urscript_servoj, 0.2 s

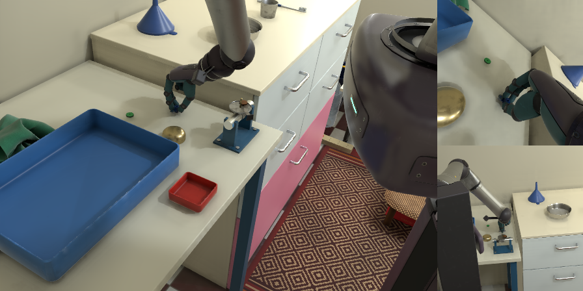R joints 28 95 -36 77 -35 -52 49, 469 -402 801, 15 -5 -99, 93 -34 16, 6, tips 15 35 124, 24 57 125, 6 56 125, -10 41 62, -21 39 56. Torso joints 884. Camera 247 475 1373, 10 -79 -61, -98 -18 7
servoj([0.4827, 1.6560, -0.6293, 1.3383, -0.6059, -0.9057, 0.8474])
rq_move(239)
set_thumb([0.015, 0.035, 0.124])
set_index([0.024, 0.057, 0.125])
set_middle([0.006, 0.056, 0.125])
set_ring([-0.010, 0.041, 0.062])
set_little([-0.021, 0.039, 0.056])
set_torso([0.884])

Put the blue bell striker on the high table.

rq_move(232)
set_thumb([0.015, 0.033, 0.124])
set_index([0.024, 0.059, 0.126])
set_middle([0.006, 0.058, 0.125])
